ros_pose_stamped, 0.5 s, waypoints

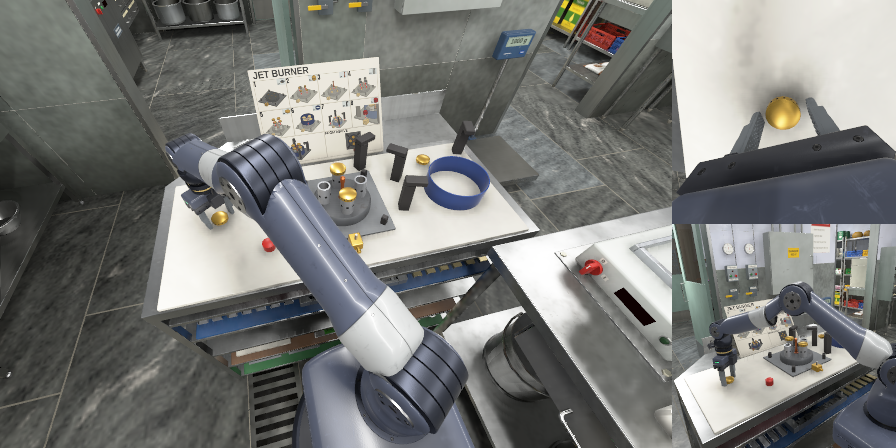R 585 336 31, -1 1 -100, 59 -80 -1, 63. Base. Head -14 52. Camera 14 137 647, 60 -15 -79, -24 -97 0
pose: {position: {x: 0.5845, y: 0.3360, z: 0.0305}, orientation: {x: -0.950, y: -0.313, z: 0.002, w: 0.004}}
gripper: {position: 0.0627}
base: {forward: 0.0000, left: 0.0000, turn_left: 0.000}
head: {pan: -0.244, tilt: 0.909}

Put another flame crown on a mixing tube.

pose: {position: {x: 0.5847, y: 0.3362, z: 0.0280}, orientation: {x: -0.950, y: -0.312, z: 0.003, w: 0.003}}
gripper: {position: 0.0227}
